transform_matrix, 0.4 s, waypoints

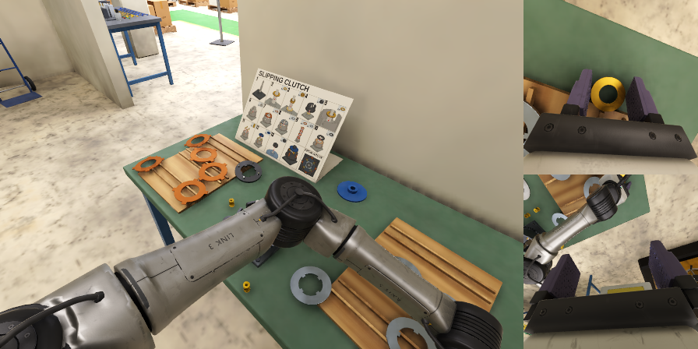R 534 1 437, 0 0 -100, 0 -100 0, 94. L 574 -51 25, 21 -45 -87, -92 -40 -1, 48. Base. Camera 204 72 614, 39 65 -65, 86 -52 0
right matrix: 1.000 0.000 0.000 0.534 0.000 -1.000 0.000 0.001 0.000 0.000 -1.000 0.437; gripper: 0.094
left matrix: 0.340 -0.917 0.206 0.574 -0.802 -0.398 -0.446 -0.051 0.491 -0.014 -0.871 0.025; gripper: 0.048
base: 0.000 0.000 0.000

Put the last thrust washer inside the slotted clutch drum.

left matrix: 0.341 -0.917 0.208 0.574 -0.802 -0.399 -0.445 -0.051 0.491 -0.015 -0.871 0.034; gripper: 0.036
